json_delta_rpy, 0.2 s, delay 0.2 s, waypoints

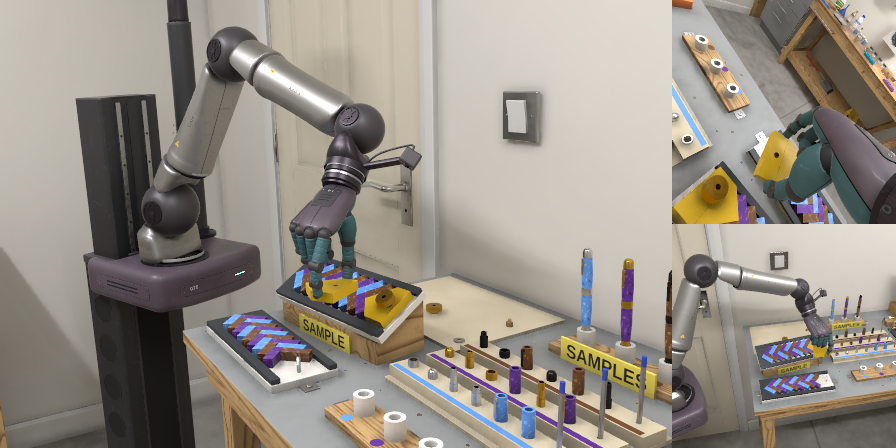R 599 -123 992, 0 0 -100, 11 -99 0, 42, tips 15 7 124, 16 84 125, 6 45 63, -10 43 56, -22 42 51. Base. Camera 1246 -856 1295, -64 74 -22, 76 65 -4

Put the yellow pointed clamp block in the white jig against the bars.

{"arm": {"position": {"x": -13.2, "y": -43.4, "z": -49.3}, "rotation": {"roll": 0.0, "pitch": 0.1, "yaw": -19.8}, "grip": 0.28, "thumb": {"thumb_x": 1.7, "thumb_y": 22.2, "thumb_z": -2.1}, "index": {"index_x": 0.7, "index_y": -21.9, "index_z": -3.1}, "middle": {"middle_x": 0.0, "middle_y": 0.0, "middle_z": -0.1}, "ring": {"ring_x": 0.7, "ring_y": -0.5, "ring_z": 0.5}, "little": {"little_x": 1.0, "little_y": -1.4, "little_z": 1.1}}, "base": {"forward": -0.3, "left": -0.6, "turn_left": 0.0}}
